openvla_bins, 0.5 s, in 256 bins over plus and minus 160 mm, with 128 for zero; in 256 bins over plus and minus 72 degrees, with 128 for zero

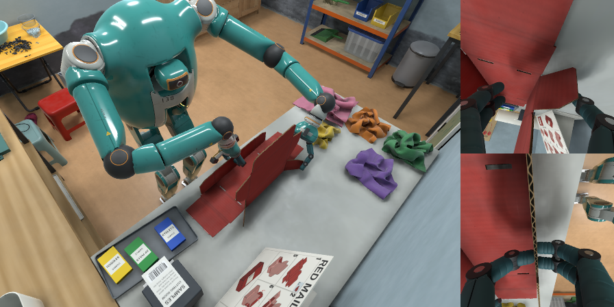R 15 26 1008, 17 44 88, -73 -55 42, 0, tips 0 -10 128, 12 5 130, -12 5 130. L 224 18 994, -47 84 27, 82 53 -20, 99, tips 0 59 146, 12 -58 147, -12 -57 147. Base. Camera 1633, 2 -61 -79

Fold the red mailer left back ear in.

130 130 126 138 120 134 0 128 128 128 128 128 128 128 128 128 99 98 136 139 85 132 201 128 128 128 128 128 128 128 128 128 128 128 128
